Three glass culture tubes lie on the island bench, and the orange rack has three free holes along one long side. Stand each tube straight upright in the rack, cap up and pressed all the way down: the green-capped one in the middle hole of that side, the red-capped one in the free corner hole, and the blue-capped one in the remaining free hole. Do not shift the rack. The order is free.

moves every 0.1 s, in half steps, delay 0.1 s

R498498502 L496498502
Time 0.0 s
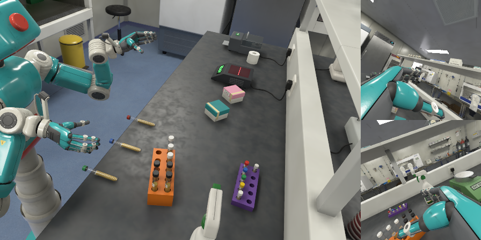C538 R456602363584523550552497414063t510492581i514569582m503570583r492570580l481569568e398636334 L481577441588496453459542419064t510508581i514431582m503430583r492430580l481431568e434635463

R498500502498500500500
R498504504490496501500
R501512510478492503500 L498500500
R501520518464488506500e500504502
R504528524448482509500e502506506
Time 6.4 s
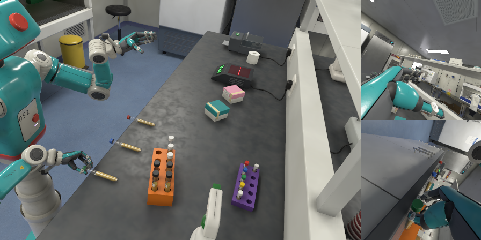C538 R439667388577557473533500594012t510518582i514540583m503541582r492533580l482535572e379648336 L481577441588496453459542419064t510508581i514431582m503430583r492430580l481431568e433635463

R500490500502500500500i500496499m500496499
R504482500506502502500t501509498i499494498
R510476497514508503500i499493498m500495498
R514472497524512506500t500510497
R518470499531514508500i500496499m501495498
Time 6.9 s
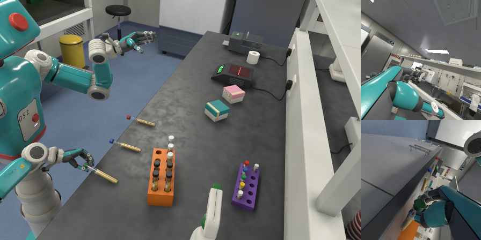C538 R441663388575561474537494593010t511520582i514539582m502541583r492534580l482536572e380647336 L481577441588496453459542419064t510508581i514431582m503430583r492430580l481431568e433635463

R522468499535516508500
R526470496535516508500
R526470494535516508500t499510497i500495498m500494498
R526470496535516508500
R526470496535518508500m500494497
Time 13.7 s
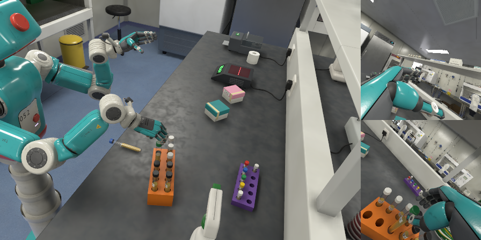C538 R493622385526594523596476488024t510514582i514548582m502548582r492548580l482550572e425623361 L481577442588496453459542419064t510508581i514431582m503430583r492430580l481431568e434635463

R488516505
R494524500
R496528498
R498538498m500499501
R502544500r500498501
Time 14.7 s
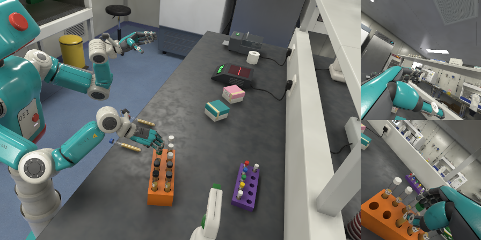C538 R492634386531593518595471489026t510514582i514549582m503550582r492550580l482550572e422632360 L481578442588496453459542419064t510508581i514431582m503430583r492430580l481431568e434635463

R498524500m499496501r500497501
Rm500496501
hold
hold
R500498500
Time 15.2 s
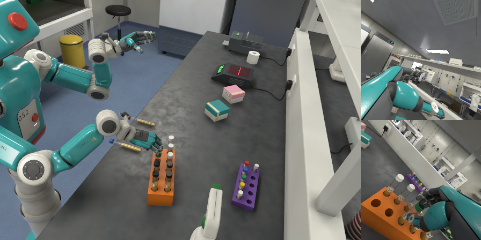C538 R491636386531593518595471489025t510514582i514549582m503549583r492549581l482550572e421633359 L481577442588496453459542419064t510508581i514431582m503430583r492430580l481431568e434635463

R498484502
R489478509496494500500r500499500
R473478520488488495500t500496500i500504500m500506499r500505499l500504500
R458496533475478492500r500506499
R451514543465470488500
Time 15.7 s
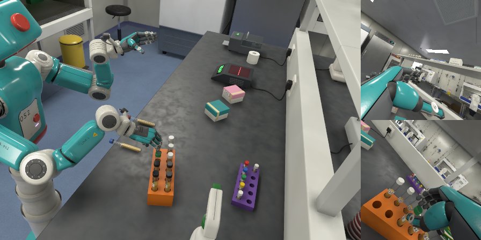C538 R490632388530594516595470494025t510513582i514549582m503546583r492548581l482551572e422632359 L481578441588496453459542419064t510508581i514431582m503430583r492430580l481431568e434635463

R447526548459464485500m500503500
R447532550457462483500
R445536550455460483500e489514491
R445536550455460483500
R445536550455462483500
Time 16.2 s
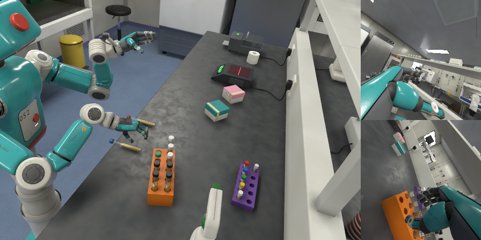C538 R477639400542590492586463536033t510510582i514552582m503553583r492553580l482554572e418637357 L481577442588496453459542419064t510508581i514431582m503430583r492430580l481431568e434635463

R445536550455462485500
R445538548455460485500
R447538548455460483500
R447538548455462483500
R449538545457462485500
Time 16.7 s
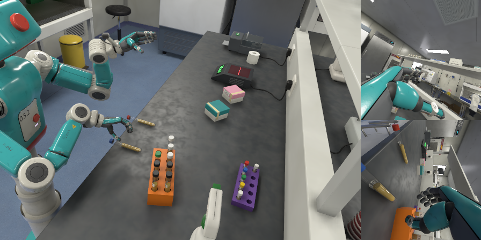C538 R464649413561575475560476576033t510510582i514552582m503553583r492553580l482554572e417640359 L481577442588496453459542419064t510508581i514431582m503430583r492430580l481431568e434635463

R454538537461466486500
R464534528467472488500
R475526518479482491500
R487518509490490497500
R494510502496496498500
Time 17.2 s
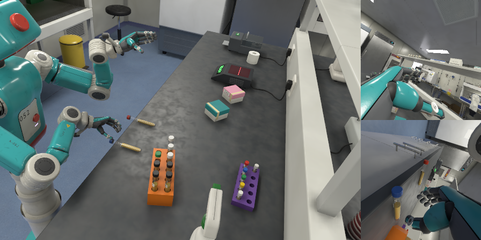C538 R455658422576559473535498594033t510510582i514552582m503553583r492553580l482554572e417642362 L481577442588496453459542419064t510508581i514431582m503430583r492430580l481431568e434635463

R498502500498498500500
R498498498
R498498498500500500500
hold
hold
hold
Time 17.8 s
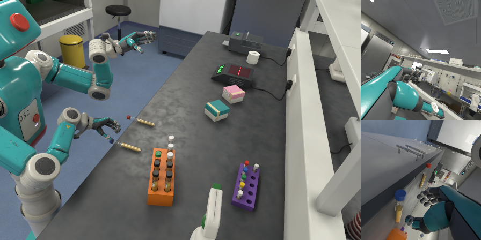C538 R454659423577558473533500594033t510510582i514552582m503553583r492553580l482554572e417642363 L481578442588496453459542419064t510508581i514431582m503430583r492430580l481431568e434635463

hold
hold
R496500496
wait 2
R498498498
hold
R498504498
R496514496
R496522496
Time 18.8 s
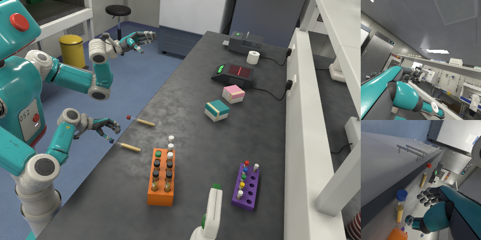C538 R454660422577558473533500594033t510510582i514552582m503553583r492553580l482554572e417642362 L481578442588496453459542419064t510508581i514431582m503430583r492430580l481431568e434635463

R496528496
R496530496t500505500i500495500m500495500r500495500l500495500
R498522498
R498514500t500505500m500495500r500495500l500495500
Rt500504500i500496500m500495500r500495500l500495500
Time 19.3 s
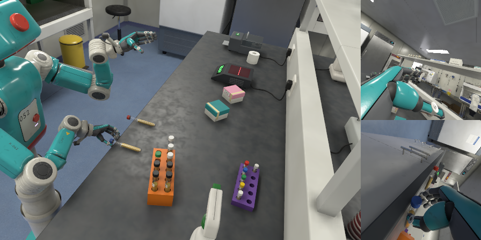C538 R454666422577558473533500594025t510514582i514548582m503548583r492549580l482550572e414645362 L481577442588496453459542419064t510508581i514431582m503430583r492430580l481431568e434635463

Rt500504500m500495500r500495500l500495500
Rt500504500i500496500m500495500r500495500l500495500
Rt500504500i500496500m500495500r500495500l500495500
Rt500504500i500496500m500495500r500495500l500495500
R498500496t499500500i501495500m500499500r500495500l500494500
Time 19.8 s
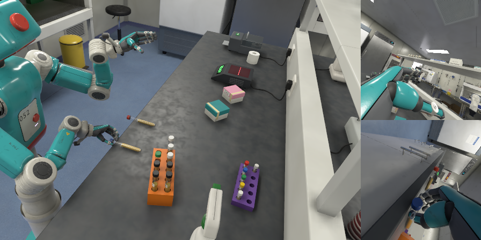C538 R454667422577558473533500594015t510519582i513545583m502542583r492541580l481542572e414645362 L481578442588496453459542419064t510508581i514431582m503430583r492430580l481431568e434635463

Rt500499500i501495500r500495500l500494500
Ri501494500m500500499r500495500l501494500
Ri500493500r500495500
Ri500492499
Ri500491499
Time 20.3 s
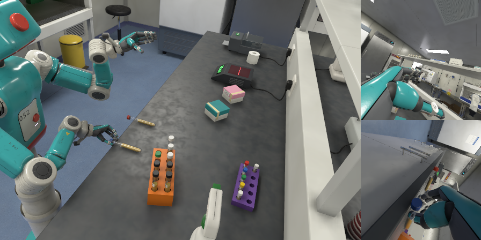C538 R454667422577558473533500594015t510517582i513542584m502541583r491533581l482534572e414645362 L481578442588496453459542419064t510508581i514431582m503430583r492430580l481431568e434635463

Rt500505499i501495498r500501500l500502500
Rt501511497i500493497m500498499
Rt502516495i500490496m500497499
Rt502515495i500488496m500497499
hold
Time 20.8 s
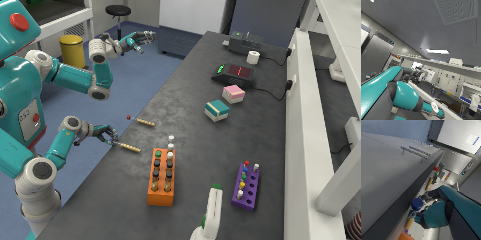C538 R454667422577558473533500594011t510520582i513541584m502541582r491534581l482535572e414645362 L481578442588496453459542419064t510508581i514431582m503430583r492430580l481431568e434635463

Rt501513496m501496499
R498496496e506490498
R500488496502500500500
R504478494508504501500t501511497i499489497m500497499
R505470492518508505500t501510497i499491497m500498499
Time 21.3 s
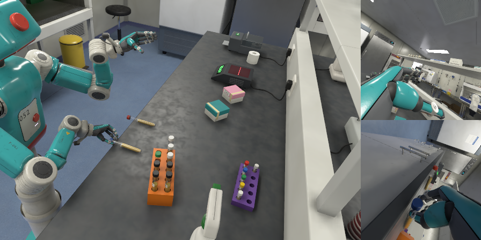C538 R454665422577558474533499594011t510519582i514540584m503540582r491534581l482535572e415644361 L481578442588496453459542419064t510508581i514431582m503430583r492430580l481431568e433635463

R507466488526512506500
R509464481531516508500
R509464479533516510500
R511464477535516510500
R512464475535516510500
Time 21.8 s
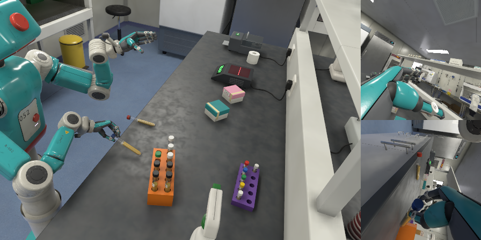C538 R457657418569569481545478586011t510519582i514540584m503540582r491534581l482535572e414643358 L481577442588496453459542419064t510508581i514431582m503430583r492430580l481431568e433635463

R512466475535516508500
R510468473535516508500
R510470473535516510500
R512468473535516510500
R512468473533516508500
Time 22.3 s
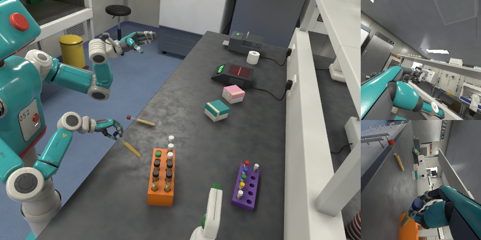C538 R460649412561579495560458568011t510519582i514540584m503540582r491534581l482535572e411643353 L481577442588496453459542419064t510508581i514431582m503430583r492430580l481431568e433635463

R510470471533516508500e495494482
R510470471535516510500e495494482
R512470471535516510500t502510497e493496486
R512470471535516508500e493498490
R510472471535516508500e493498490
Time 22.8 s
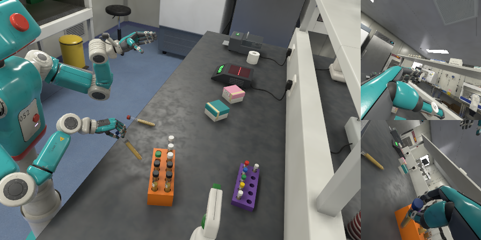C538 R464641405555583512572446543011t510519582i514540584m503540582r491534581l482535572e409642349 L481577441588496453459542419064t510508581i514431582m503430583r492430580l481431568e434635463

R510470473533516510500
R512470473533516510500
R512472471535518508500
R510472471535518508500
R508472473533516508500
